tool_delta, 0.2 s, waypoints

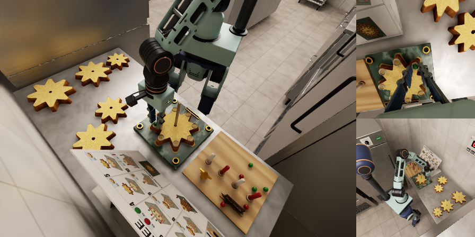R -24 535 345, 0 100 0, -78 0 63, 24. Base. Camera 608, 9 82 56, 99 -11 0

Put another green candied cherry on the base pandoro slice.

R500500494500500499500 B500500500
